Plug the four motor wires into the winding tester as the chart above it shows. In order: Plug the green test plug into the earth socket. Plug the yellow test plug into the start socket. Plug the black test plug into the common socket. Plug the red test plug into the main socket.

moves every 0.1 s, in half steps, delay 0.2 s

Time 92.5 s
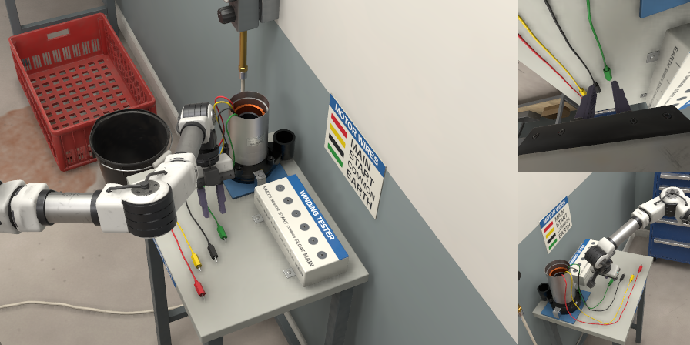C548 R484875554517588457593500537028e457798494

R517556477
R509544476
R506524487
R501510496
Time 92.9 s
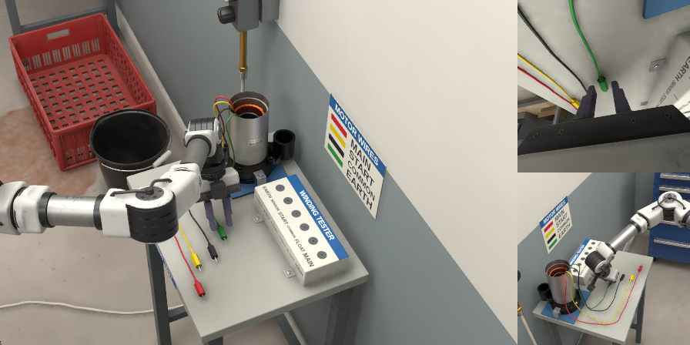C548 R488886551518588456593500537028e458803494

R500504500
hold
R500500500500500500472
hold
hold
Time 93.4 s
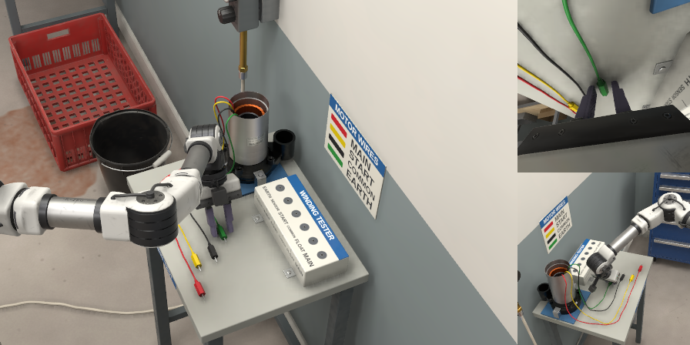C548 R489888550518588456593500537028e458804493

hold
hold
hold
hold
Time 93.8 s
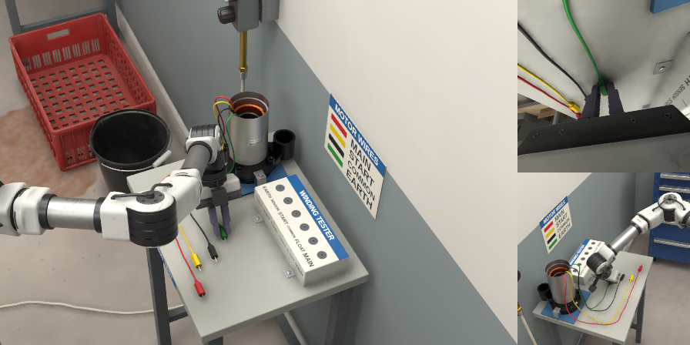C548 R489888550518588456593500537014e458804493

hold
R502474504503502500500
R505450507508504499500
R511440509518510497500
R514446512528514495500
R517454514534518494500
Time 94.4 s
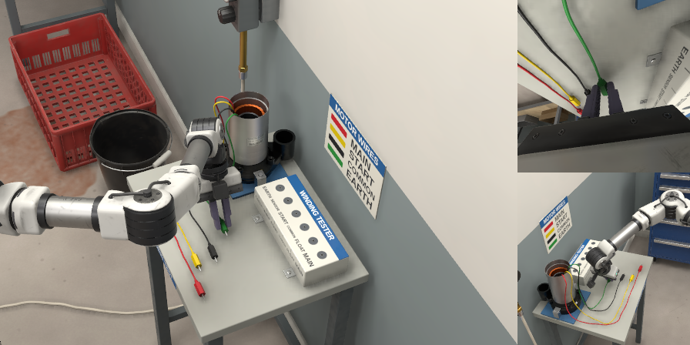C548 R489881551517590459593498535014e458802492

R517460514534518494500
R518464515534518494500
R520464517534518494500
R521466518535518493500
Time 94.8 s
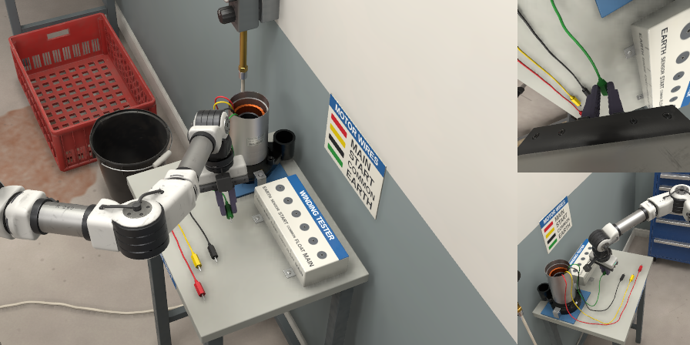C548 R493872554517596479597487522014e455799483

R521470518535518493500
R524472518534518494500
R524472518534518494500
R526476519534518494500
